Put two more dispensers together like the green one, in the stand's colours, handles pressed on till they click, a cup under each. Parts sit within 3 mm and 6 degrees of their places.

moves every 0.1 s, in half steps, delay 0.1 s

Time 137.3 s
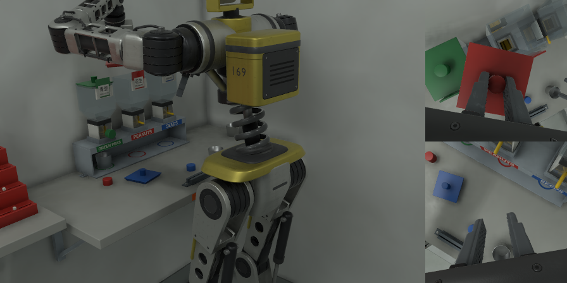C519 R466590650462593499498501600030e556547668 L418556647488594531593500536021e408525562

L508508587502426501500e588480591
L508522569502440501500e583498576
L505540548502458501500e562514551
L500552526500476500500
L498546509500490500500
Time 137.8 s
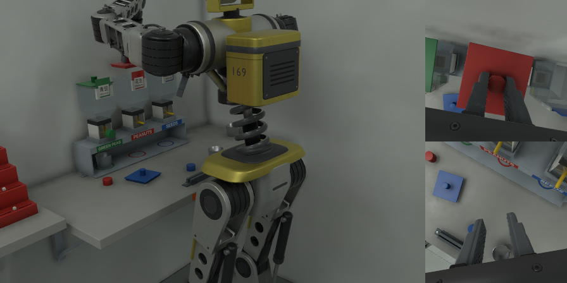C519 R466591650462593499498501600030e556547668 L420564663474594522566500575021e427525580

L500530500
L498512499
hold
hold
L500502500
L501506498
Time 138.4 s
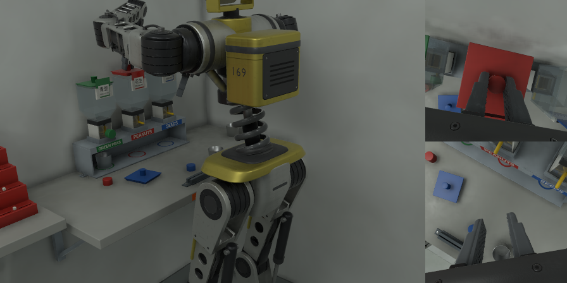C519 R466590650462593499498501600030e556547668 L420568663474594522565500576021e427527580

L503512500
L503514500
L501514498
L501512498
L500510500
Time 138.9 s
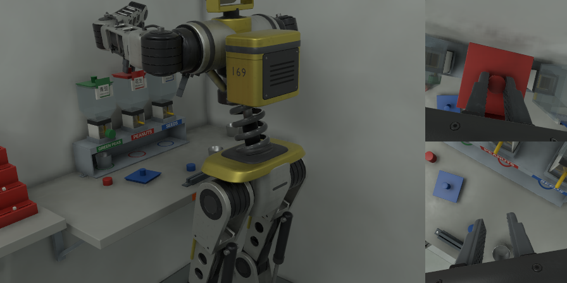C519 R466590650462593499498501600030e556547668 L420571663474594522565500576021e426529580

L500506500
hold
L500502500
hold
L500502500500500500521
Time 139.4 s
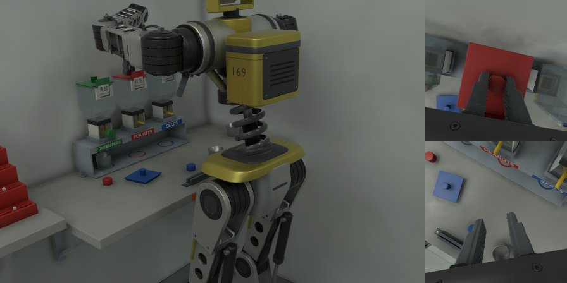C519 R466590650462593499498501600030e556547668 L420572663474594522565500576021e426529580

hold
hold
hold
R500502497500498500534 L500496500
R492510488501492498500 L504484495
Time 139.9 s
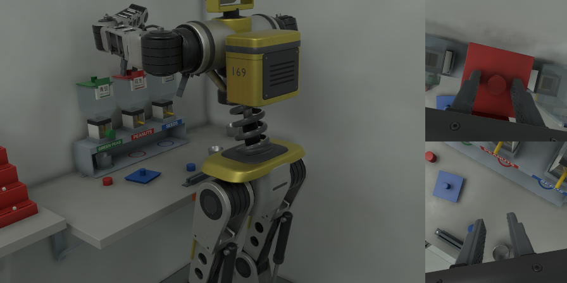C519 R466591650462593499498501600031e556548668 L420572663474594522565500576042e426530580

R482520478501482496500 L506470489
R469532462501470493500 L495462468502502501500
R458544444501458493500 L480464442503502503500
R448554431503450490500 L458480419503502503500e422490428
R445560426506444489500 L444496405503502505500e417496408
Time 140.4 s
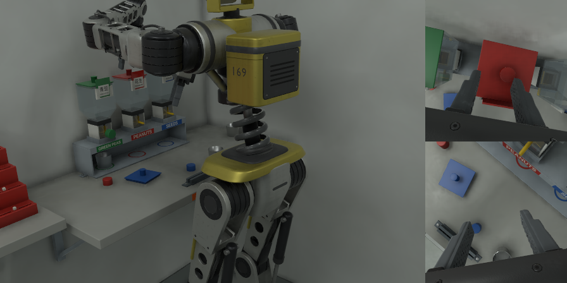C519 R458599639469595490471501596064e540552667 L418564654473593524566500575042e414526569

R443564424506440489500 L439504398503502505500
R443564424506440489500 L438504397505502504500
R443562424508442491500 L438504397505502504500
R446562430508444494500 L438506397503502505500
R456564443507456495500e427516450 L438510399503502505500
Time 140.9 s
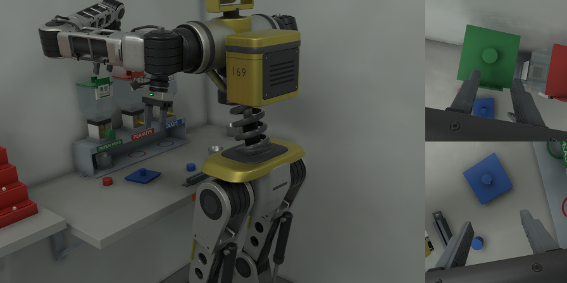C519 R442617618487598484424501565064e513560656 L402564626469590529568500574042e397530539

R469566459505472497500 L441520402502502504500
R481554476503486500500 L448546415503502503500e488520395
R492538488502494501500 L458572432505502504500
R498518496 L473586457
L488586480500500503500
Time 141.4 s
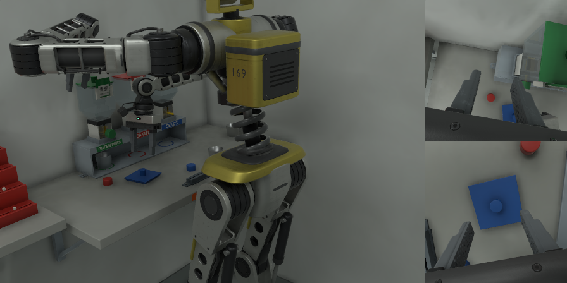C519 R436631610492599485413501549064e505564648 L388577603466588533569500572042e394537513

R500500503 L497568495
L498546499
L500522500
hold
hold
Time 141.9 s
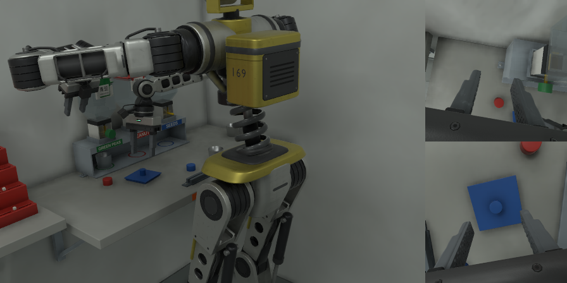C519 R436631610492599485413500549064e505564648 L387590601465587533569500572042e394541512

hold
R498518499500500500482
R497538495
R495556491
R493564489
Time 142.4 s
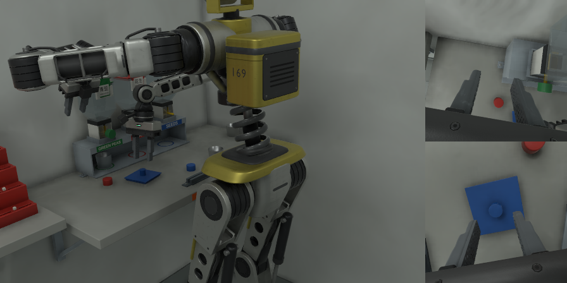C519 R435638609492599485413501549046e504568645 L387590601465587533569500572042e394541512

R496554492
R498536493
R497518497
hold
R500500500
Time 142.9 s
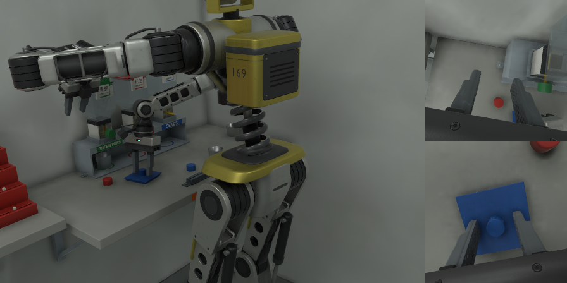C519 R434647608492599485413500549046e503572641 L387590601465587533569500572042e394541512

R500500500499500502469
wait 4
R500498500500500500493
R500498500500500500504
hold
R500500500
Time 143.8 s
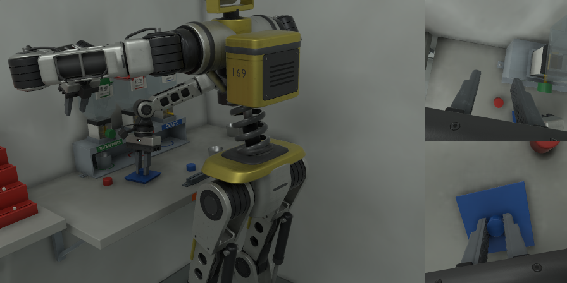C519 R434647608491598484413500549020e504572642 L387590601465587533569500572042e394541512

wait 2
R500484500
R502464501500502500500e500476513
R508438506500508500500
R517418511501514498500
R529404519500524500500
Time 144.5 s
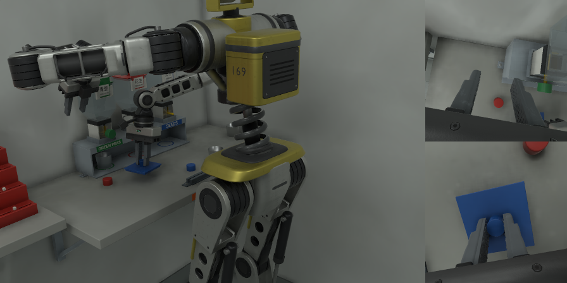C519 R436634609490598485416500554020e506566647 L387590601465588533569500572042e394541512

R538396526500532500500
R543394530498536499500
R543394530498538499500e540450543
R543394530500538497500
R543394530500538497500
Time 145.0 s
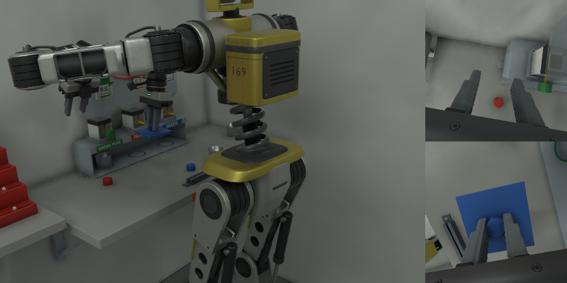C519 R447605617486598489438500579020e517553660 L387590601465588533569500572042e394541512

R543394530500538500500
R543394530500538500500
R542396534498538499500
R536398545498542499500
R523408563498546499500e535444514
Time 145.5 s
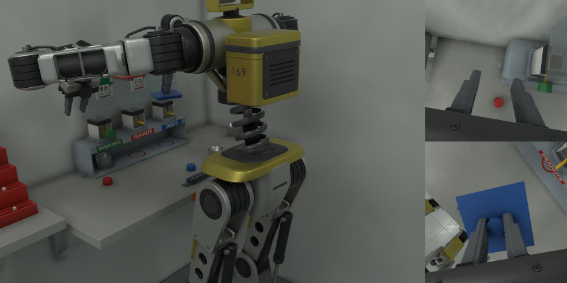C519 R459576627483598495472500596020e528540666 L387590601465587533569500572042e394541512

R509422583501550498500e531452510 Le500500500
R491444599501552498500e517466504
R478466609500550500500
R470478615500548500500
R467484615502546501500 L500500500
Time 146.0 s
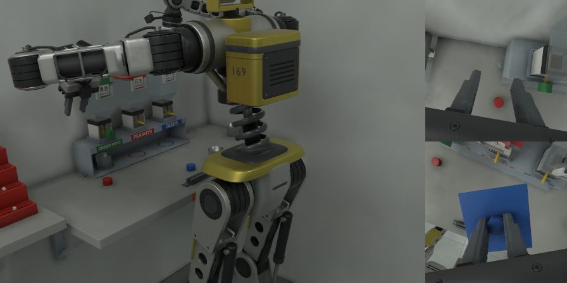C519 R456562654483599503519501598020e532531668 L387590601465587533569500572042e394541512

R465486614502546501500
R465488614502546501500
R464488613503544500500
R466494607503542500500
R475516578502532501500
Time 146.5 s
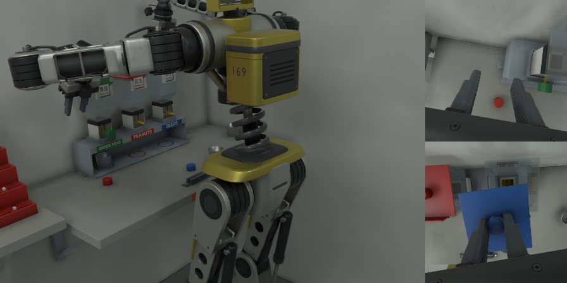C519 R447559685486599509558501581020e521527664 L387590601465587533569500572042e394541512

R485540547502518501500
R491546524503508500500
R496538507e502512501
R500522500e506504502
hold
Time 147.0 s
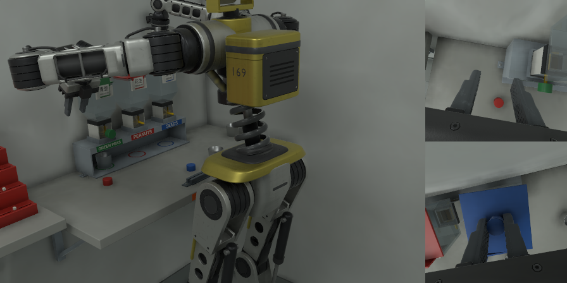C519 R445568692487598512565500576020e519530663 L387590601465588533569500572042e394542512

hold
R498500499
hold
R498500499503494505500
R500498500507488511500
R502502501505490509500
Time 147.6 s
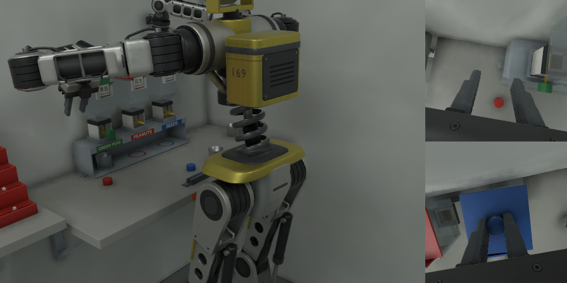C519 R444568691482598514562500579020e522531664 L387590601465587533569500572042e394541512

R501508498503494505500
R500512497503496503500
R501514498
R503514500
R500512500
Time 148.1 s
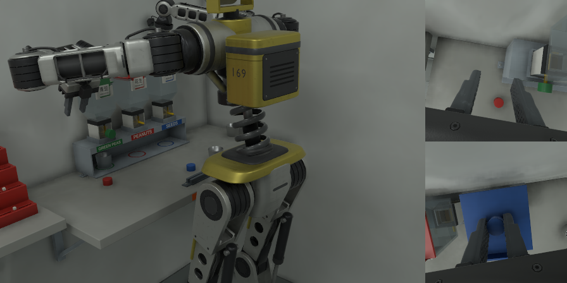C519 R445571691479597515559500581020e525533666 L387590601465587533569500572042e394541512

hold
R500502500
hold
hold
R500500500500500500521
hold
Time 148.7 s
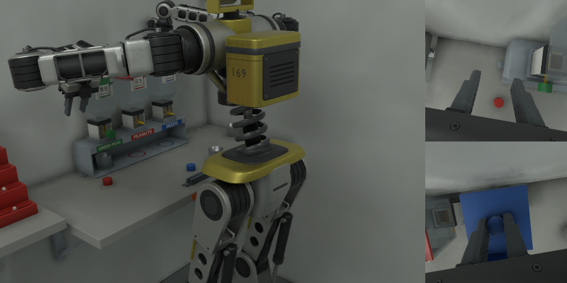C519 R445572691479597515559500581038e525534666 L387590601465587533569500572042e394541512

hold
hold
R500498500
R503484497
R510468490500502500500
R529466472499514502500
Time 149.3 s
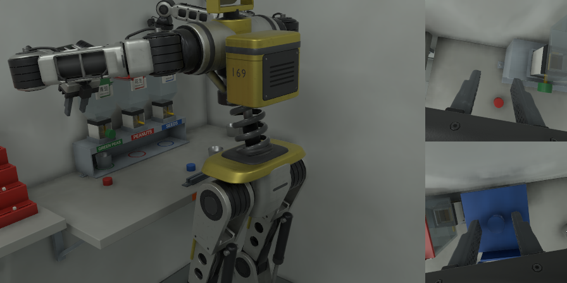C519 R446569690479597515560500580041e525532666 L387590601465588533569500572042e394541512

R548476451500528503500
R563496433500542503500
R575518419500552503537e567510513 Le500498500
R579538417500554503500e562514510
R576550417500552503500
